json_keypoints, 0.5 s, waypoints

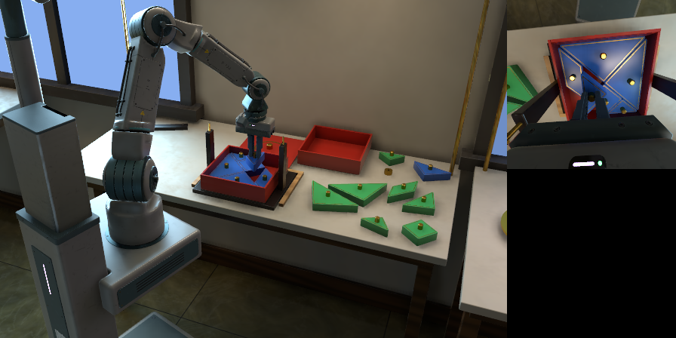R 512 -31 121, 0 0 -100, -30 95 0, 13. Base. Camera -656 -989 939, 67 55 -50, 64 -77 0
{"arm": {"points": [511.6, -31.6, 241.5, 516.6, -46.6, 121.4, 506.7, -15.5, 121.5]}, "base": [0.0, 0.0, 0.000]}

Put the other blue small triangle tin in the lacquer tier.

{"arm": {"points": [511.9, -31.5, 215.8, 514.9, -40.5, 95.8, 508.8, -21.4, 95.9]}}
